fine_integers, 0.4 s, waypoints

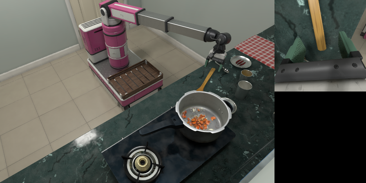R 1020 148 862, 12 -31 -94, -93 -36 0, 78. Camera 1564 -761 1709, -58 35 -74, 57 82 -6
101989,14764,86201,24080,-16537,4146,7818

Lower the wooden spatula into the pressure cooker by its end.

102030,15496,83884,24060,-16517,4192,7818
